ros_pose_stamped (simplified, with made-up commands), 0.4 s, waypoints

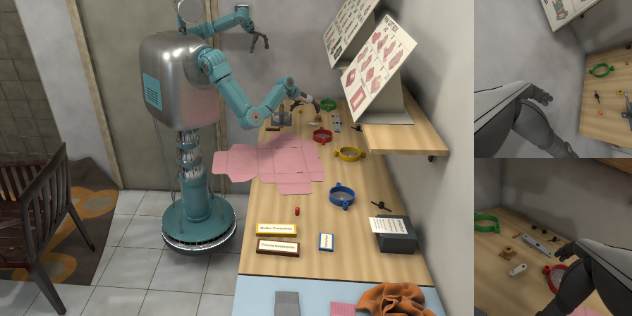R 508 -374 136, 24 24 -94, 71 -71 0, 96, tips 15 -22 117, 22 111 121, 4 112 122. L 552 37 370, 0 0 -100, -100 0 0, 96, tips 15 12 123, 21 -106 124, 4 -106 125. Base. Camera -853 -1611 988, 50 69 -53, 79 -61 -5
right_pose: {position: {x: 0.5078, y: -0.3743, z: 0.1355}, orientation: {x: -0.911, y: -0.376, z: -0.157, w: 0.065}}
right_gripper: {position: 0.0960}
right_thumb: {thumb_x: 0.0151, thumb_y: -0.0221, thumb_z: 0.1174}
right_index: {index_x: 0.0215, index_y: 0.1110, index_z: 0.1209}
right_middle: {middle_x: 0.0044, middle_y: 0.1123, middle_z: 0.1217}
left_pose: {position: {x: 0.5521, y: 0.0367, z: 0.3705}, orientation: {x: -0.707, y: 0.707, z: 0.000, w: 0.000}}
left_gripper: {position: 0.0960}
left_thumb: {thumb_x: 0.0152, thumb_y: 0.0120, thumb_z: 0.1231}
left_index: {index_x: 0.0212, index_y: -0.1057, index_z: 0.1242}
left_middle: {middle_x: 0.0041, middle_y: -0.1062, middle_z: 0.1253}
base: {forward: 0.0000, left: 0.0000, turn_left: 0.000}

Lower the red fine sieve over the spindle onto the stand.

right_pose: {position: {x: 0.5353, y: -0.4732, z: 0.0852}, orientation: {x: -0.910, y: -0.378, z: -0.161, w: 0.057}}
right_thumb: {thumb_x: 0.0150, thumb_y: -0.0134, thumb_z: 0.1209}
right_index: {index_x: 0.0205, index_y: 0.1070, index_z: 0.1219}
right_middle: {middle_x: 0.0041, middle_y: 0.1099, middle_z: 0.1226}
left_pose: {position: {x: 0.5521, y: 0.0366, z: 0.3707}, orientation: {x: -0.707, y: 0.707, z: 0.000, w: 0.000}}
base: {forward: 0.0000, left: -0.0001, turn_left: 0.000}
